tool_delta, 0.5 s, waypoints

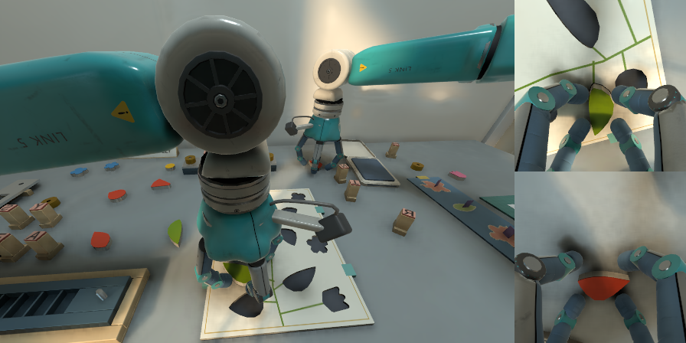R 152 247 415, 0 100 1, 38 -1 92, 44, tips 0 -29 123, 29 0 123, 0 29 123, -29 0 123. L -18 235 131, 1 100 0, 48 -1 -88, 31, tips 0 22 123, 23 0 123, 0 -22 123, -22 0 123. Base. Head -10 33. Camera 259, 0 55 84, 100 0 0

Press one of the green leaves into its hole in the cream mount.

R500500500500500500492t500505500i496500500m500497500r504500500 L500499490500500500492t500494501i493500500m500507500r507500500 B500500500
